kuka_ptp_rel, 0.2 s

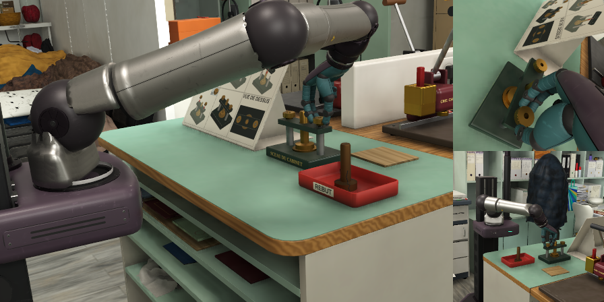R joints 33 72 81 67 -37 73 -67, 612 119 111, 0 -2 -100, -8 100 -2, 24, tips 15 26 124, 24 65 126, 6 65 126, -10 40 65, -21 39 60. Torso joints 621. Camera -53 -908 382, 38 89 -27, 91 -41 -7

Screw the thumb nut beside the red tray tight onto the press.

PTP_REL {A1 2.53, A2 -9.72, A3 -6.89, A4 10.81, A5 -2.51, A6 -17.75, A7 25.21}
GRIP(6.3)
SET_thumb({thumb_x 1.3, thumb_y 16.1, thumb_z -7.3})
SET_index({index_x -0.9, index_y -9.3, index_z -3.9})
SET_middle({middle_x -0.9, middle_y -8.5, middle_z -5.3})
SET_ring({ring_x 0.0, ring_y 0.1, ring_z -2.5})
SET_little({little_x 0.0, little_y 0.0, little_z -2.0})
